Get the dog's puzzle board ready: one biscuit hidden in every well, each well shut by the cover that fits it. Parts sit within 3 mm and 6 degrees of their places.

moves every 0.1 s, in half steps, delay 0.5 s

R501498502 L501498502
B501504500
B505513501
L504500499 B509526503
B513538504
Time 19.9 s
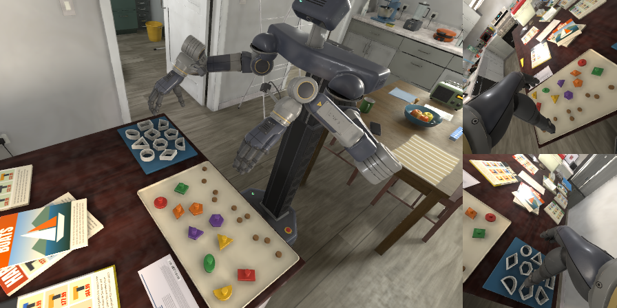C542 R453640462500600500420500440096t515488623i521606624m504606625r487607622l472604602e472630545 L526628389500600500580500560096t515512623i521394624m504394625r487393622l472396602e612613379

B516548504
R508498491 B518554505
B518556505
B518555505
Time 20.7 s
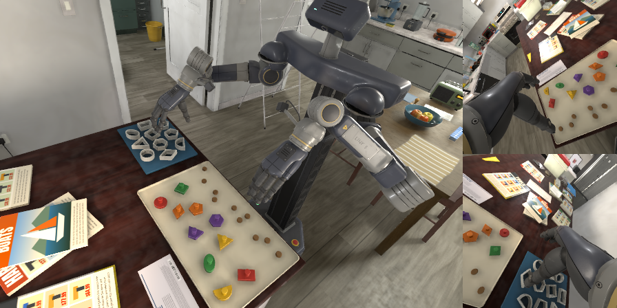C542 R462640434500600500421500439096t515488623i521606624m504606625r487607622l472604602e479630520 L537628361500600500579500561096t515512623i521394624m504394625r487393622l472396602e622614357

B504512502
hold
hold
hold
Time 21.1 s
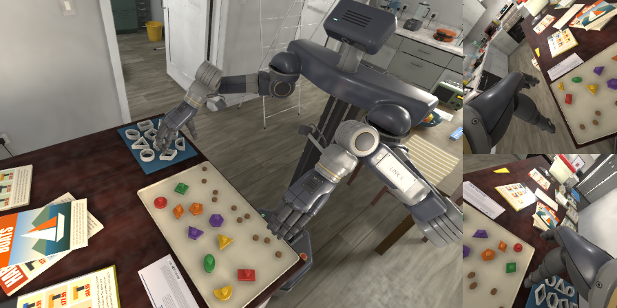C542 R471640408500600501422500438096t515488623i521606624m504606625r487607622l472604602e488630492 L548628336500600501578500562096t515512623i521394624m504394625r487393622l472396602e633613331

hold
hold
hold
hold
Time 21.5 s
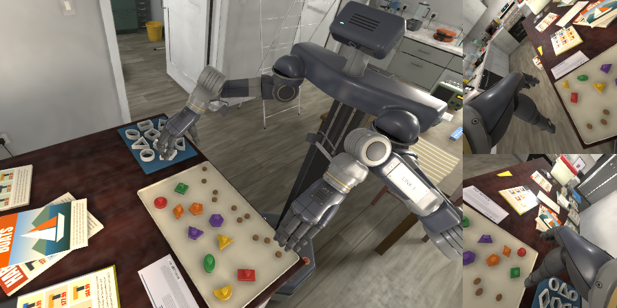C542 R472640406500600500422500437096t515488623i521606624m504606625r487607622l472604602e489630489 L549628334500600500578500563096t515512623i521394624m504394625r487393622l472396602e635613327

hold
hold
hold
Rm500497500
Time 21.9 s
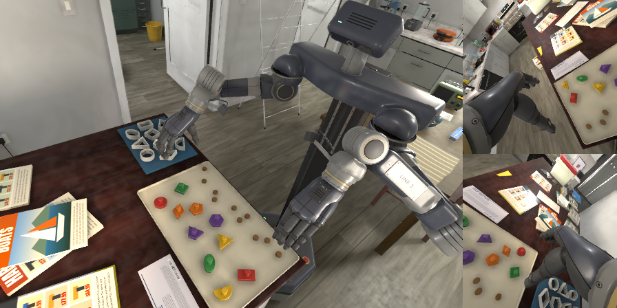C542 R472640405500600500422500437096t515488623i521606624m504606625r487607622l472604602e488630489 L549628334500600500578500563096t515512623i521394624m504394625r487393622l472396602e635613328

Ri498500500m500480498r500487501l500497502
Ri496500500m500453483r500460494l502476507
Ri495500500m502444459r502439468l506444494
Rm502460454r503449451l507439465
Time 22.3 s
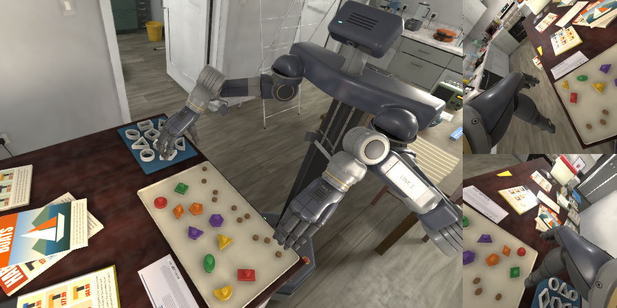C542 R472640406500600500422500437096t515488623i521606624m504606625r487607622l472604602e489630489 L549628335500600500578500563096t515512623i521394624m504394625r487393622l472396602e635613328

Ri498500500m502484467r502475452l504461454
Rr501495473l502490464
Rm500499496l500500488
Rt500501500i500498500l501501494
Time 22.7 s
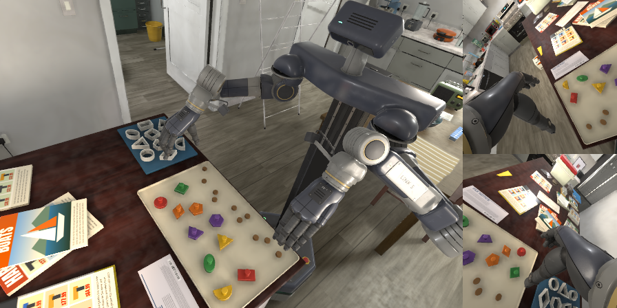C542 R472640405500600500422500437085t515488623i518605624m504571617r487579620l473589608e489630489 L549628334500600500578500563096t515512623i521394624m504394625r487393622l472396602e635613328

R504496505t500510501i500490501m500500499 L503498500
R505494509t500513501i500488501 L504496499498498501500
R510492521t500515501i500485501 L509492495497496503500
R518494535500498500500t500513500i500486500 L512488492495496504500
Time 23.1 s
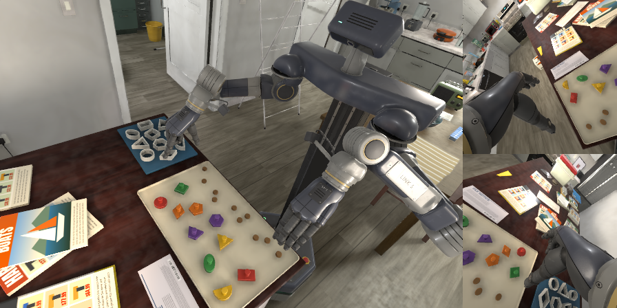C542 R472640406500600500422500437072t515488623i516605624m506544575r490540567l478538562e489630489 L549628334500600500578500563096t515512623i521394624m504394625r487393622l472396602e635613328

R525496550500496500500t500513500i500487500 L515486490494494505500
R530498562500494500500t500513500i500488500 L518484487492492507500
R534500572500490500500t500512500i500488500e516512563 L522480483491492508500
R536500578500488500500t500510500i500490500e521500585 L526478478491492508500
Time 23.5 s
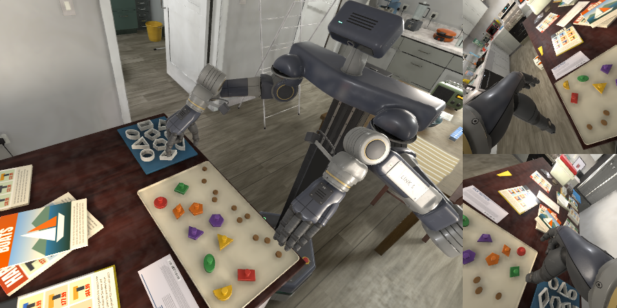C542 R473639408500600500422500437052t515500624i516592625m506544574r490540566l479539559e489630490 L549627333499600499577501564096t515512623i521394624m504394625r487393622l472396602e636613328

R537512579500486500500t500508500i500496500e531516581 L529474475491490508500
R536530575500484500500t500502500i499497500e543544574 L532470472491490508500
R528550563500484500500t500503500e554564562 L532470470491490508500
R522566550500484500500t500502499i500495499e563572551 L532470467489490509500
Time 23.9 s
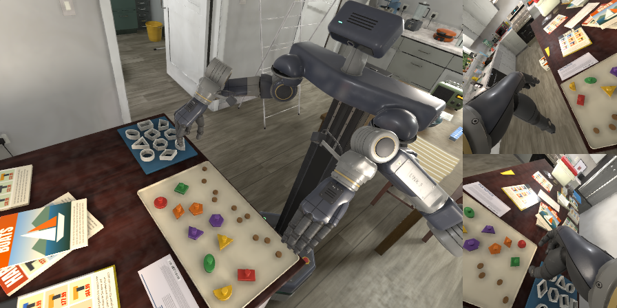C542 R478639418500600500425500434031t515514624i516578625m506544574r490540566l479539559e490633497 L552624330495600494574507567096t515512623i521394624m504394625r487393622l472396602e639613328

R519576537500486500500t500501500i500499500e571576542 L533470465489490509500
R514582528500486500500e576576532 L533468465491490508500
R511584522500484500500e581574522 L533468468491490508500
R510586518500484500500e586578504 L533470468489490509500
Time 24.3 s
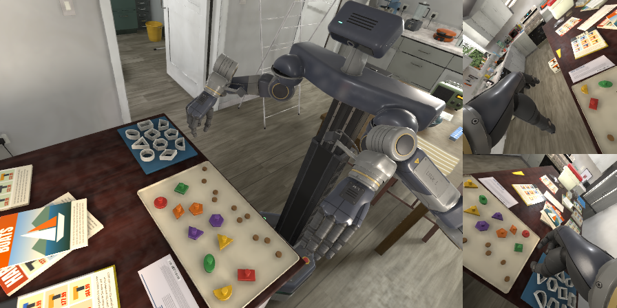C542 R486645436499600499433499425020t515522624i515570625m506543574r490540566l479539559e501642518 L559618323489598486567518572096t515512623i521394624m504394625r487393622l472396602e647613330

R508586512498486501500e587572496 L530474471489490509500
R505588509498486501500t500501500 L529476475491490508500
R504582507500488500500 L524478479491490508500
R502574506500492500500 L520480483491492508500
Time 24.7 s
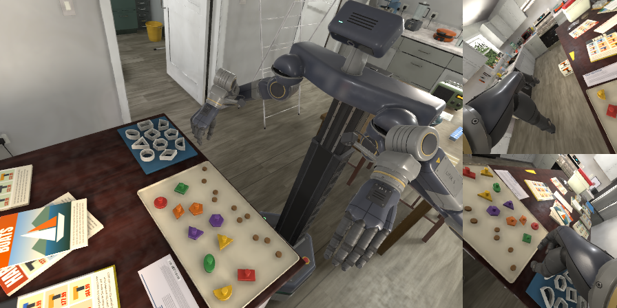C542 R489663443499600499443499418018t515523624i515569625m506543574r490540566l479539559e518659526 L566611315484596478560527575096t515512623i521394624m504394625r487393622l472396602e653613332

R501562504500494500500 L515484487494494505500
R501550504 L514488488495494504500
R500536503 L512490492494496502500
R501522502 L507494496496498501500
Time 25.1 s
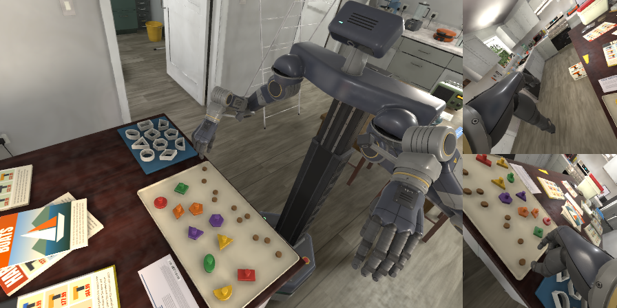C542 R490681445499600498451498413018t515523624i515570625m506543574r490540566l479539559e533671525 L571606309480593470553536577096t515512623i521394624m504394625r487393622l472396602e657614333

R501510502 L504496499
hold
hold
R503500503
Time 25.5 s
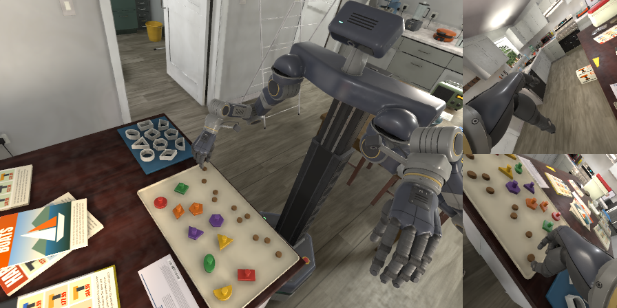C542 R490694445499600498454498411018t515524624i515570625m506543574r490540566l479539559e546677523 L575602305478591464547542578096t515512623i521394624m504394625r487393622l472396602e660615335

hold
L501498504
L502496506
Le504494502
hold
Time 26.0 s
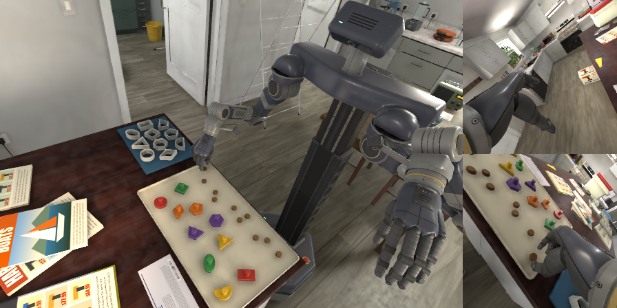C542 R490696445499600498454498411018t515524624i515570625m506543574r490540566l479539559e547678523 L575602305478591464547542577096t515512623i521394624m504394625r487393622l472396602e660615335

hold
R500514503t500502500i500498500
R500526503t500510500i501490500e513502502
R500520503t500502500i500498500m500500499r500500499
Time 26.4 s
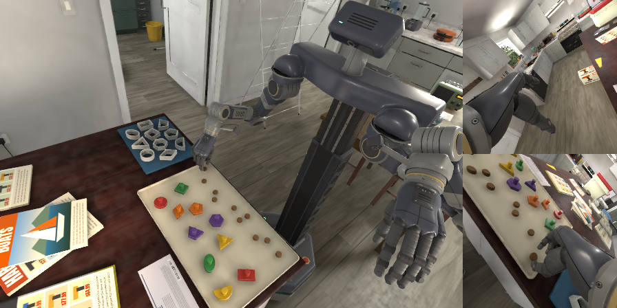C542 R490696445499600498454498411018t515524624i515570625m506543574r490540566l479539559e547678523 L575602305478591464547542577096t515512623i521394624m504394625r487393622l472396602e661614335

R500508503t500502499i500498499l500500499
Rt500505500i500496500m500500501r500500501l500500501
Rt500503500i500496500m500500501r500500501l500500501
hold
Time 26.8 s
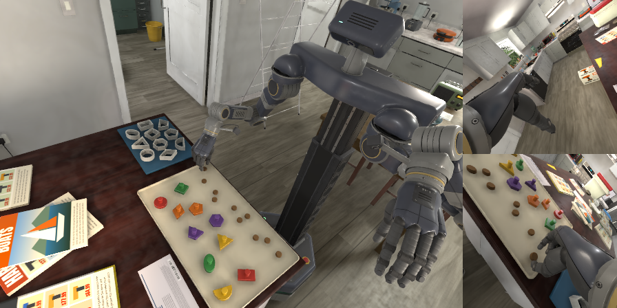C542 R490698445500600498454498411016t515525624i515569625m506543574r490540566l479539559e549678523 L575602305478591464547542577096t515512623i521394624m504394625r487393622l472396602e661614335

Ri500498499
Rm500500499r500500499l500500499
Rm500500498r500500498l500501498
R498496501
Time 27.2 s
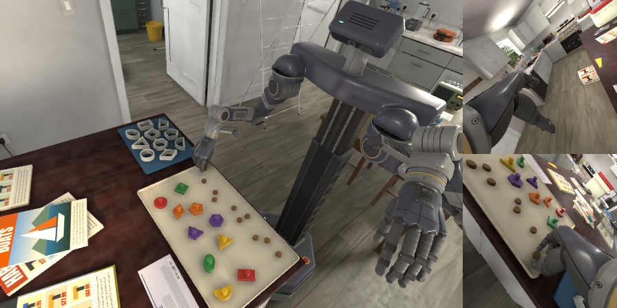C542 R490699446499600498454498411010t515529624i516563626m506543574r490540566l479539559e549678523 L575602305478591464547542577096t515512623i521394624m504394625r487393622l472396602e661614335

R497486503m500500498
R491470508498502501500r500500499
R480460520498504501500
R459460538498510501500
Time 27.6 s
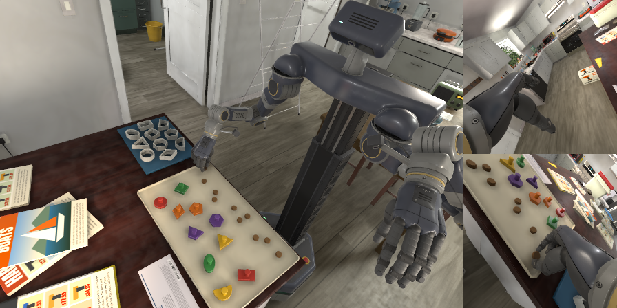C542 R490699446500600498454498411009t516529625i516562625m506544574r490540566l479539560e549678523 L575602305478591464547542577096t515512623i521394624m504394625r487393622l472396602e661614335

R438464557500518500500
R422476569500526500500
R413488574500532500500
R410494576500532500500e478478517
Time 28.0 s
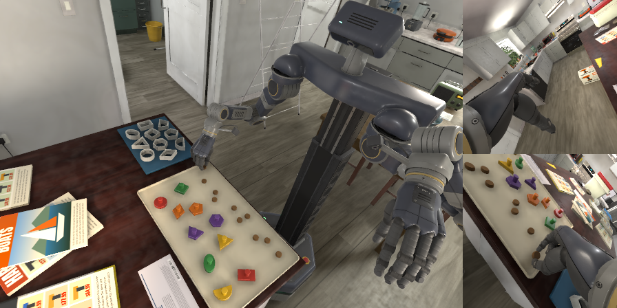C542 R488695447499600498453498412009t515529625i516562625m506544572r490540564l478540558e545676524 L575602305478591464547542577096t515512623i521394624m504394625r487393622l472396602e661614335

R408496578501532502500e473474518
R411500578501534502500e474476512
R411500578498534501500e471478509
R410500576500534503500e466476506
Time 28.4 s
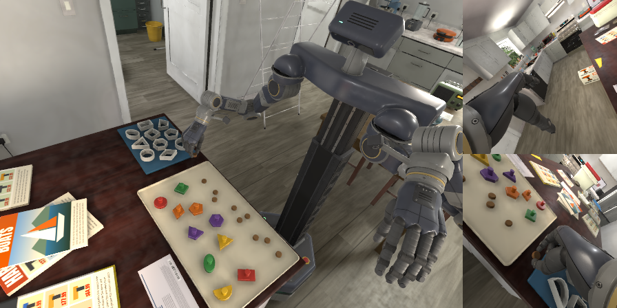C542 R473689459499600498440498420009t515529625i516562625m506544572r490540564l478540558e540672528 L575602305478591464547542577096t515512623i521394624m504394625r487393622l472396602e661614335

R410500576501532502500e463474503
R410500576501532502500e457470500
R410500576501530502500e456468499
R414502575501524502500e454466495
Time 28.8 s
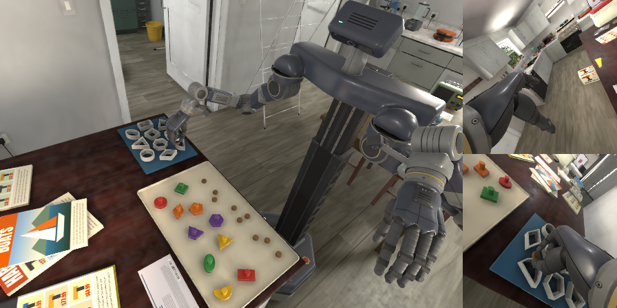C542 R453688476499600498421498438009t515529625i516562625m506544572r490540564l478540558e533666531 L575602305478591464547542577096t515512623i521394624m504394625r487393622l472396602e661614335

R420506570501518502500e454464493
R437512555501512502500
R455516540501506502500
R476520521
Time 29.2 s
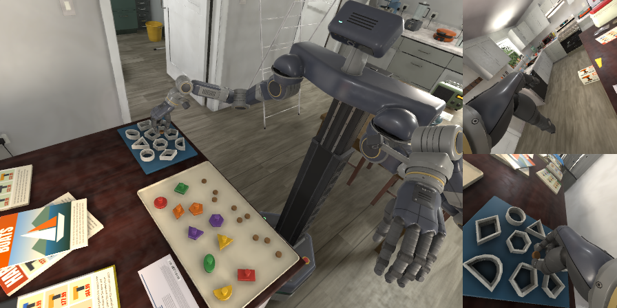C542 R432688493498600499409498460009t515529625i516562625m506544572r490540564l478540558e524660531 L575602305478591464547542577096t515512623i521394624m504394625r487393622l472396602e661614335

R495520507
R503512500
hold
hold
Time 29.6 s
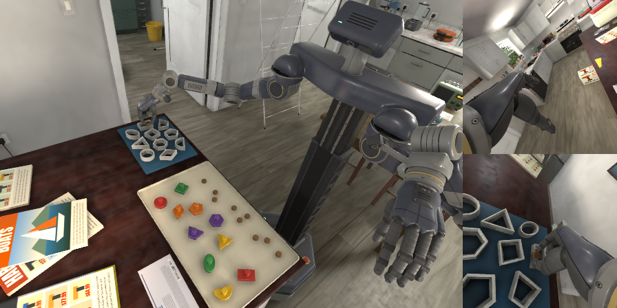C542 R417690506499600499404498471009t515529625i516562625m506544572r490540564l478540558e517654530 L575602305478591464547542577096t515512623i521394624m504394625r487393622l472396602e661614335

hold
hold
R503498500 L503500500
R506496500
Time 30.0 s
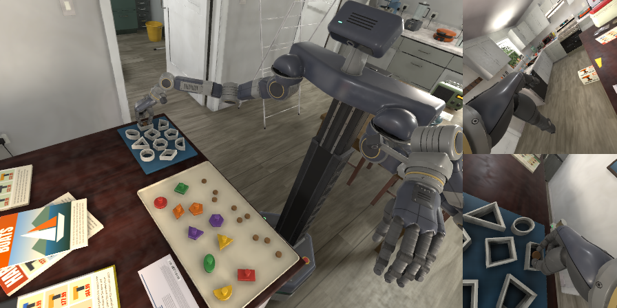C542 R413694508498600499404498471009t515529625i516562625m506544572r490540564l478540558e515654528 L575602305478591464547542577096t515512623i521394624m504394625r487393622l472396602e661614335

hold
R503498500
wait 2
R500506503i500499500
R500514503t500501500
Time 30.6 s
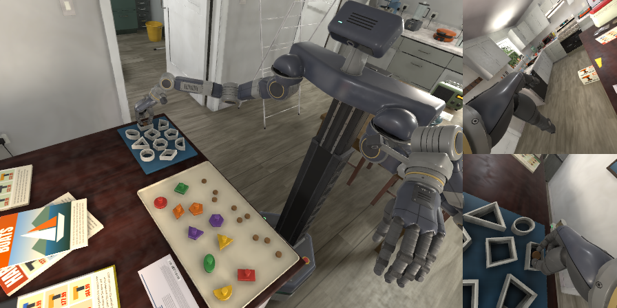C542 R414694508498600499404498471009t515529625i516562625m506544572r490540564l478540558e515654528 L575602305478591464547542577096t515512623i521394624m504394625r487393622l472396602e661614335

R500510500t500499500i500501500
R500502500t500498500i500502500
Rt500498500
R503498500
R503496500t500495500i500504500
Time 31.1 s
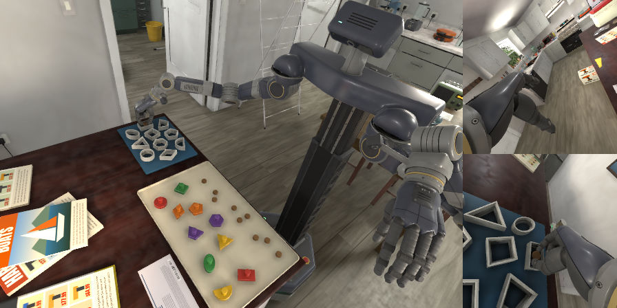C542 R413695508498600500404498471009t515529625i516563625m506544572r490540564l478540558e515654528 L575602305478591464547542577096t515512623i521394624m504394625r487393622l472396602e661614335

R503486500t499493500i499508500m500500501r500500501l500500501
R506472498t499492500i499509500m500500502
R524468479t499496500i499506500r500500502
R544472456t500499500i500502500l501499501e525512513
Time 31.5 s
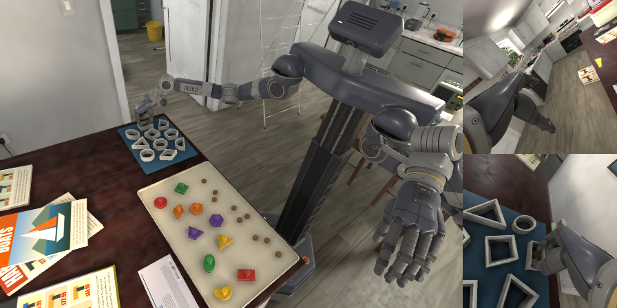C542 R413696508498600500404498471010t516528624i516563625m506544572r490540564l478540558e515654528 L575602305478591464547542577096t515512623i521394624m504394625r487393622l472396602e661614335

R565482435500502500500t500502500i500499500e536526511
R580488422500504500500e541538501
R585494415499504498500e539540493
R585498412499504498500i500499500e533538487
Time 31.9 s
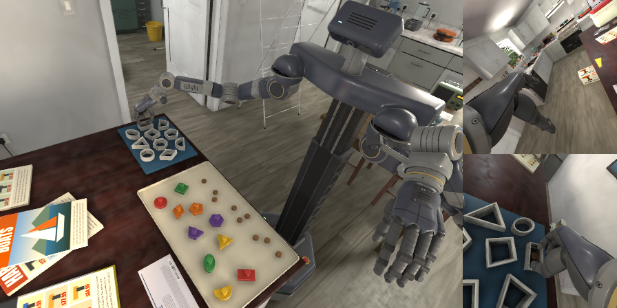C542 R414692508498600500404498471020t515522624i515570625m506544573r490540565l478540559e515654528 L575602305478591464547542577096t515512623i521394624m504394625r487393622l472396602e661614335

R585500412499506498500e528538481
R587500414499506498500e523536477
R587500414500506500500e516532473
R585500412502506499500e509528468
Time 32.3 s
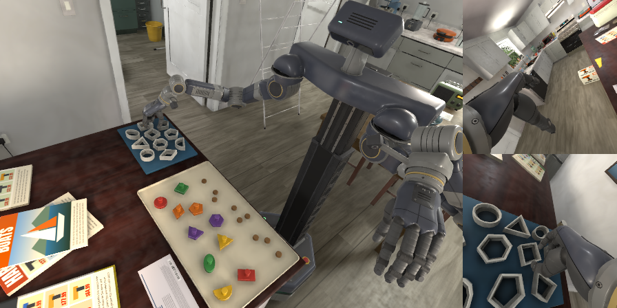C542 R431689490497600500404497474018t515524624i515571625m506544574r490540566l479539560e525662530 L575602305478591464547542577096t515512623i521394624m504394625r487393622l472396602e661614335

R585500412500506497500e502524463
R585500412499506498500e498522462
R585500415500504500500e492520457
R585500415500504500500e485518452
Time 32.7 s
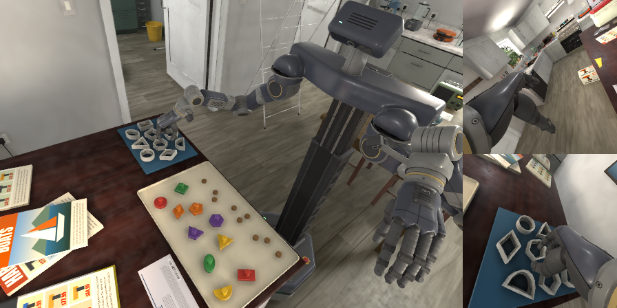C542 R450689470497600499402497478018t515524624i515570625m506544574r490540566l479539560e531670525 L575602305478591464547542577096t515512623i521394624m504394625r487393622l472396602e661614335

R585504415499506498500e479514446
R581510419e480512443
R570518431502502499500e488510450
R555524447e495510461
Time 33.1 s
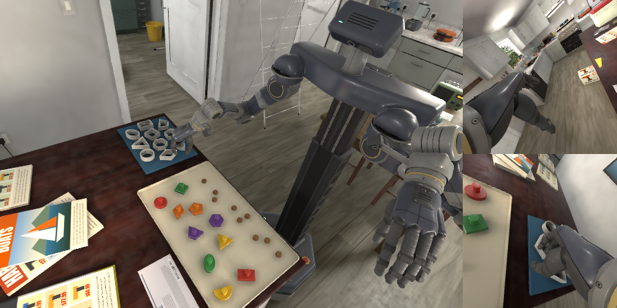C542 R469689451497600500402497483018t515524624i515570625m506544574r490540566l479539560e531676516 L575602305478591464547542577096t515512623i521394624m504394625r487393622l472396602e661614335

R533526468e506510479
R514526488e512508495
R504516499e508504501
hold
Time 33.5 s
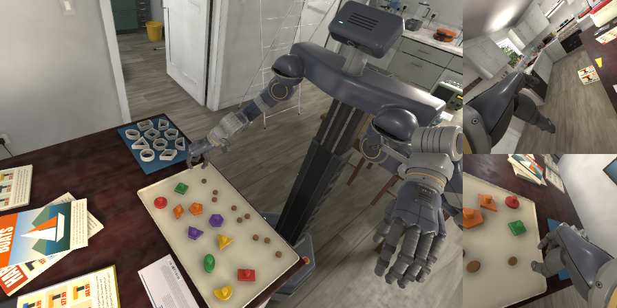C542 R487691433497600500401497486018t515524624i515570625m506544574r490540566l479539560e528679504 L575602305478591464547542577096t515512623i521394624m504394625r487393622l472396602e661614335

hold
hold
hold
hold
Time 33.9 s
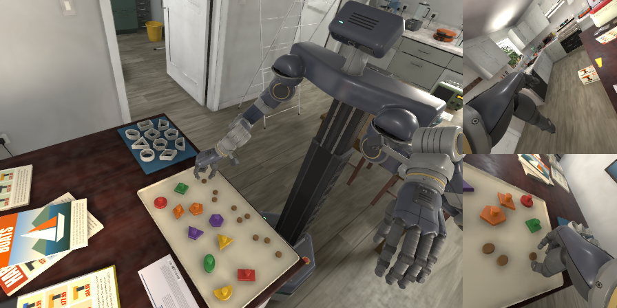C542 R491696428498600500401498486018t515524624i515570625m506544574r490540566l479539560e529680502 L575602305478591464547542577096t515512623i521394624m504394625r487393622l472396602e661614335

R498500504
hold
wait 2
R500512503t500508500i500493500
R500524503t500501500i500497500
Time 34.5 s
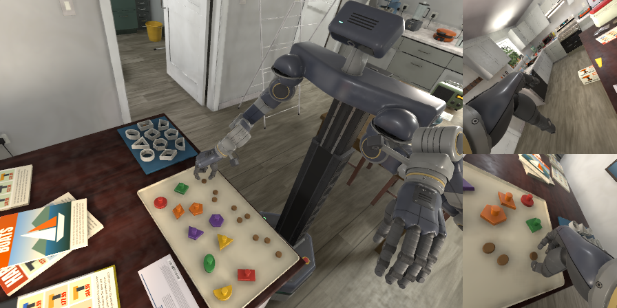C542 R491696428498600500401498486018t515524624i515570625m506544574r490540566l479539560e530680502 L575602305478591464547542577096t515512623i521394624m504394625r487393622l472396602e661614335

R501520502t500502500i500499500m500500499r500500499l500500499
Rt500504500i500496500m500500501r500501500l500501500
R501504502t500503500i500496500l500501500
Rt500504500i500496500m500500501r500500501l500500501
Rt500505500i500495500
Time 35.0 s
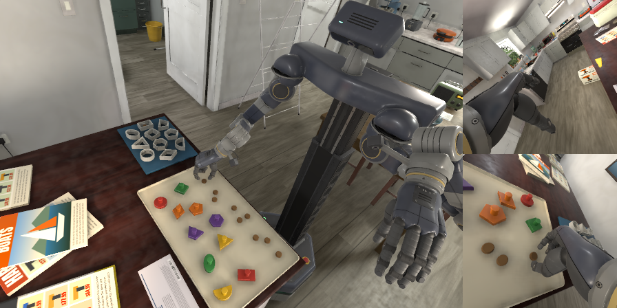C542 R491698428498600500401498486013t515527624i515567625m506544574r490540566l479539560e532681503 L575602305478591464547542577096t515512623i521394624m504394625r487393622l472396602e661614335

hold
Rt501502499i500498499r500500499l500500499
Ri500499499m500500498r500500498
R500496503l500500498
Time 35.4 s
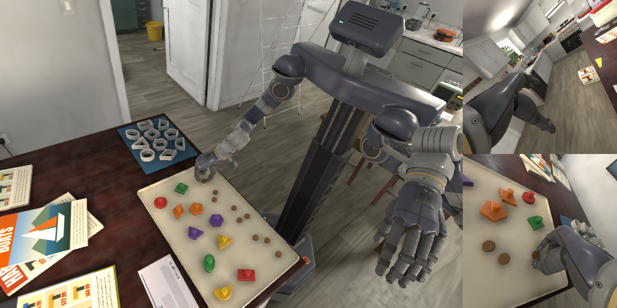C542 R491699428498600500401498486010t515529624i516564625m506544574r490541566l479540560e532681503 L575602305478591464547542577096t515512623i521394624m504394625r487393622l472396602e661614335

R498486504498502501500m500500498
R492470512
R486458526500504500500
R470458550502512499500e481486514
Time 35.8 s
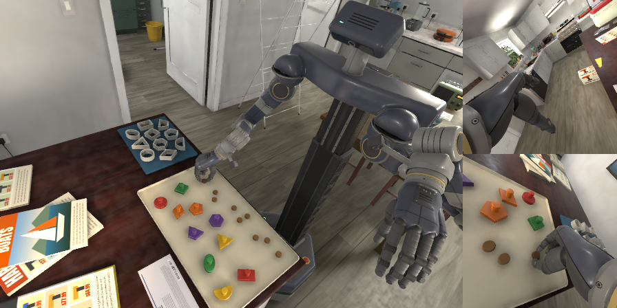C542 R491699428498600500401498486009t514529624i515562625m506544574r490540566l478539559e532681503 L575602305478591464547542577096t515512623i521394624m504394625r487393622l472396602e661614335

R454464575500518497500e490486528
R442476591499524496500e505490533
R437488601499530496500e511492533
R435496602500532497500e508492530
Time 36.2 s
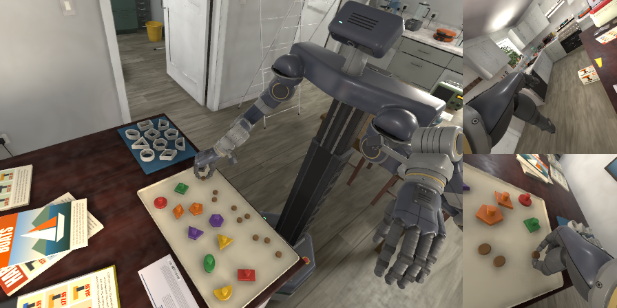C542 R489694431498600500401498488009t515529624i515562625m506544573r490540565l478539558e530680503 L575602305478591464547542577096t515512623i521394624m504394625r487393622l472396602e661614335

R435498602502532496500e504492526
R435498602499532496500e500488524
R434500603499532496500e494484524
R435500602499532496500e489482523
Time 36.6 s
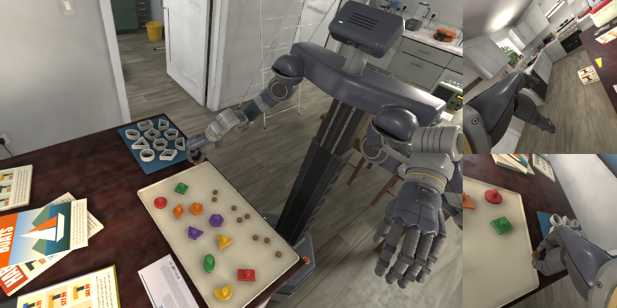C542 R479688447500600500400500503009t515529624i515562625m506544573r490540565l478539558e529678508 L575602305478591464547542577096t515512623i521394624m504394625r487393622l472396602e661614335

R435498602499532496500e483478523
R435498602497532497500e479476521
R435500602499530498500e477474520
R438502599499526498500e476472518
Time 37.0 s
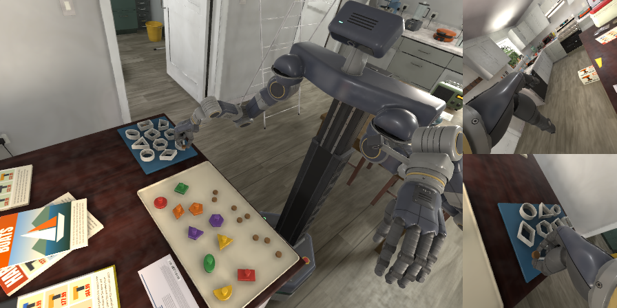C542 R464688469504600498404504527009t515529624i515562625m506544573r490540565l478539558e531676514 L575602305478591464547542577096t515512623i521394624m504394625r487393622l472396602e661614335

R443502593499522498500e476472515
R454506575500514500500e481478511
R465508557501508502500e488484508
R479512534
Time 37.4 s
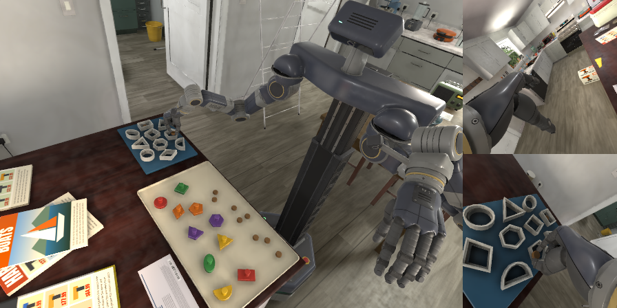C542 R447688494507600495415509552009t515529624i515562625m506544573r490540565l478539558e526670520 L575602305478591464547542577096t515512623i521394624m504394625r487393622l472396602e661614335

R492514515
hold
hold
hold
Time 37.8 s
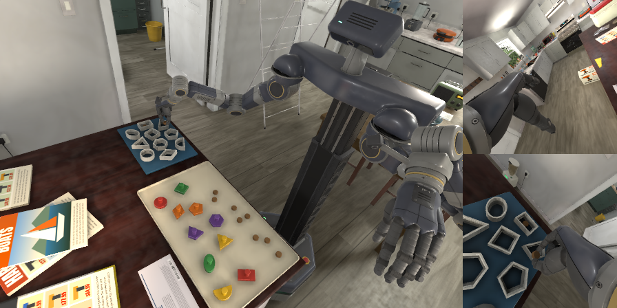C542 R436690512508599493422510562009t515529624i515562625m506544573r490540565l478539558e522665523 L575602305478591464547542577096t515512623i521394624m504394625r487393622l472396602e661614335

hold
R501500502
hold
R503504500t499501500i500499500
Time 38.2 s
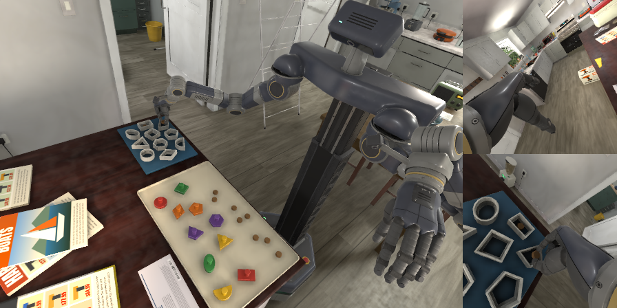C542 R435692513507600494422510562009t515529624i515562625m506544573r490540565l478539558e522665523 L575602305478591464547542577096t515512623i521394624m504394625r487393622l472396602e661614335

R504512499t500499500i500499500
R503512500t500498500i500502500
hold
R504502502
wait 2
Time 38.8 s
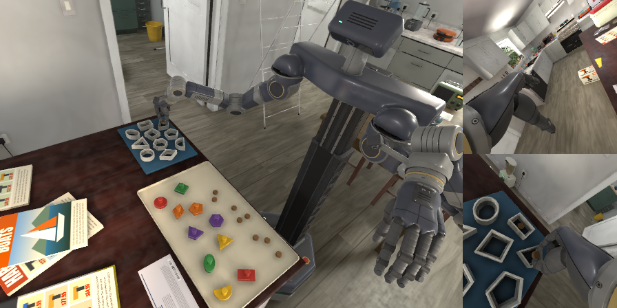C542 R435693513507600494422509562009t515529624i515563625m506544573r490540565l478539558e523666523 L575602305478591464547542577096t515512623i521394624m504394625r487393622l472396602e661614335

hold
R505488496t498493501i499505500
R511478488t498491501i499506500
R526476466500496500500t498491501i500504500
